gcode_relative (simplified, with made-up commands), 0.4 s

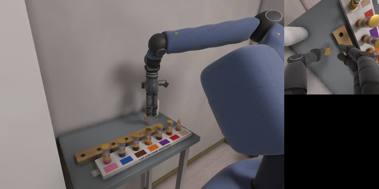R 620 -87 93, -2 0 -100, -92 39 2, 35, tips 0 -29 176, 15 28 178, -15 28 178. Base. Camera -24 258 469, 85 -39 -37, -41 -91 2

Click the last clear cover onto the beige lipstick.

G91 G1 X20.4 Y6.8 Z-8.9 A-0.3 B-0.5 C0.8 S34.7
